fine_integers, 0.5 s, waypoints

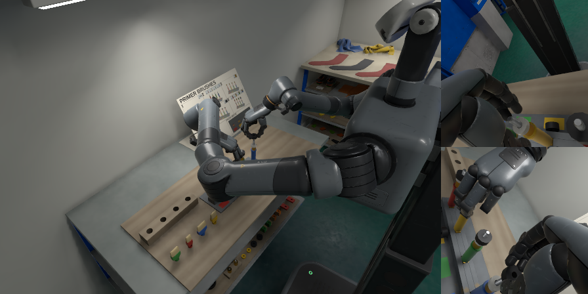R 490 -90 195, 0 0 -100, 83 55 0, 18, tips 17 29 123, 25 62 124, 6 65 124, -13 42 57. L 515 66 152, 0 0 -100, 87 49 -1, 34, tips 16 -22 124, 26 -72 125, 6 -73 125, -13 -41 66. Camera 38 711 875, 48 -61 -63, -81 -58 -6
49023,-9021,19537,14855,27674,25,1833,1667,2868,12307,2488,6209,12430,560,6495,12395,-1349,4222,5702,51537,6585,15191,-15905,-27057,67,3413,1638,-2161,12371,2580,-7196,12492,560,-7252,12464,-1314,-4051,6626

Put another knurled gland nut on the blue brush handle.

49054,-8938,17954,14847,27669,37,350,1867,4068,12007,2395,5580,12236,560,5986,12228,-1349,4322,5602,51542,6574,15188,-15901,-27057,64,3448,1651,-2161,12371,2597,-7219,12496,560,-7274,12479,-1330,-4029,6578
